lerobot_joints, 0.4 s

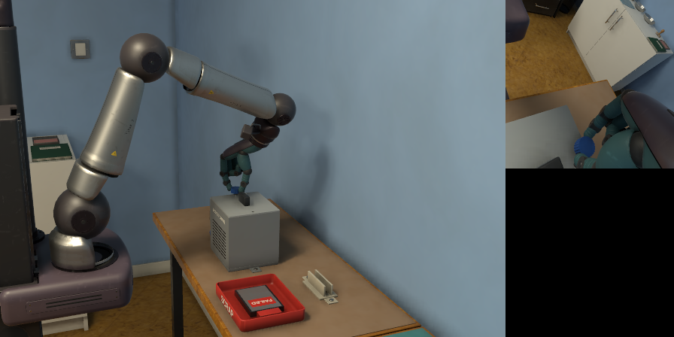R joints 4 24 10 89 27 88 -126, 445 115 1004, 0 -1 -100, -61 80 -1, 9, tips 15 29 124, 15 64 125, 7 44 67, -10 40 60, -21 40 54. Torso joints 611. Camera -39 -1246 1493, 35 89 -29, 93 -36 1
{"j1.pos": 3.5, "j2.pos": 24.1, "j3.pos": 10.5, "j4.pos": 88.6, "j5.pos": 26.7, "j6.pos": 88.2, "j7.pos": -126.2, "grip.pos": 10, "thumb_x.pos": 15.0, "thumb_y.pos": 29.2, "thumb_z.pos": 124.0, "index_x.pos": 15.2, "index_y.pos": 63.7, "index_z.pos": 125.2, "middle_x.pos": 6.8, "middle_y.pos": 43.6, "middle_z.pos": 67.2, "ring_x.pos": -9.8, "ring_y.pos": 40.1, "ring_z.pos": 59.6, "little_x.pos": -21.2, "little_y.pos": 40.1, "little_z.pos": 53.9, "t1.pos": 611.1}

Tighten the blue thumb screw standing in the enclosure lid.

{"j1.pos": 3.3, "j2.pos": 6.5, "j3.pos": 4.7, "j4.pos": 111.2, "j5.pos": 41.8, "j6.pos": 52.0, "j7.pos": -86.2, "grip.pos": 0, "thumb_x.pos": 16.2, "thumb_y.pos": 41.1, "thumb_z.pos": 121.1, "index_x.pos": 16.8, "index_y.pos": 52.1, "index_z.pos": 122.1, "middle_x.pos": 6.9, "middle_y.pos": 43.6, "middle_z.pos": 63.9, "ring_x.pos": -9.9, "ring_y.pos": 40.7, "ring_z.pos": 57.8, "little_x.pos": -21.3, "little_y.pos": 41.2, "little_z.pos": 51.7, "t1.pos": 611.0}
